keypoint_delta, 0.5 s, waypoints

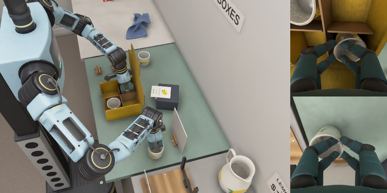R 38 1041 582, 7 100 6, -27 -4 96, 2, tips 18 -8 130, 19 10 131, -19 10 131, -19 -7 131. L -96 1032 890, 16 99 -4, -26 9 96, 9, tips 18 13 130, 19 -12 130, -19 -14 131, -19 11 130. Base. Camera 1107, 0 78 63, 100 0 0

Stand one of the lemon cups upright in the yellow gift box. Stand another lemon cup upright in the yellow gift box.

R435439545529494516532494507t501515492i500476487m500476487r500522487 L484450532497502511503499486t500506500i500493500m500494500r500509500 B500500500
